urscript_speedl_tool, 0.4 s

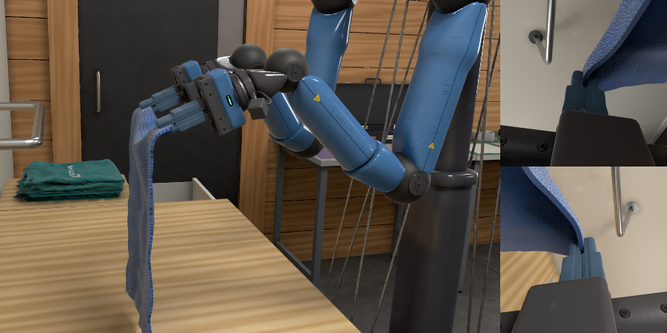R -193 154 1106, -87 41 -28, -39 -91 -12, 3. L -129 154 903, -86 41 -29, 39 91 13, 3. Base. Camera 1384, 1 23 97, 100 -4 0

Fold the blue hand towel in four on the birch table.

speedl(in_tool([0.000, 0.000, 0.000, 0.00, 0.00, 0.00]), a=5) # right
rq_move(255) # right
speedl(in_tool([0.000, 0.000, 0.000, 0.00, 0.00, 0.00]), a=5) # left
rq_move(255) # left
set_base([0.000, 0.000, 0.000])
